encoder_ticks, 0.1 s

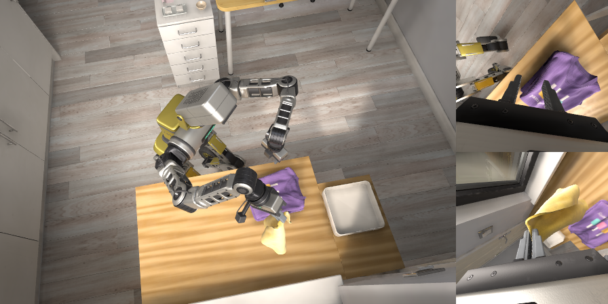R joints 131 24 -77 48 -98 101 -67, 561 -232 474, 64 0 -77, -77 0 -64, 4. L joints 105 26 -82 99 -74 102 -31, 400 64 165, -1 -1 -100, 95 -30 0, 43. Torso joints 230. Base. Camera 563 -472 1459, -25 32 -91, 85 53 -4
3543,2320,1174,2591,931,3201,1288,4,3242,2340,1119,3179,1211,3207,1695,43,230,0,0,2048

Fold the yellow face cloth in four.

3543,2321,1175,2593,930,3200,1290,0,3242,2340,1119,3179,1211,3207,1695,43,230,0,0,2048
